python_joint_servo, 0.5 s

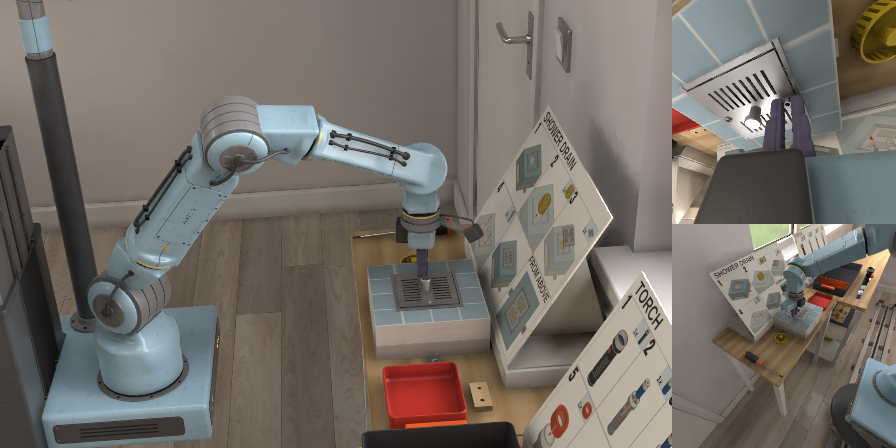R joints 29 32 41 95 -43 73 -171, 574 -11 93, 1 0 -100, 19 98 0, 7. Torso joints 345. Base. Camera 404 -1583 1078, 1 87 -49, 100 -5 -5
arm.servo_j([0.511, 0.558, 0.720, 1.656, -0.758, 1.268, -2.979])
arm.gripper.move(0.007)
torso.move(0.345)
base.move(0.000, 0.000, 0.000)

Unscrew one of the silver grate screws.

arm.servo_j([0.507, 0.558, 0.716, 1.656, -0.761, 1.268, -2.977])
arm.gripper.move(0.019)
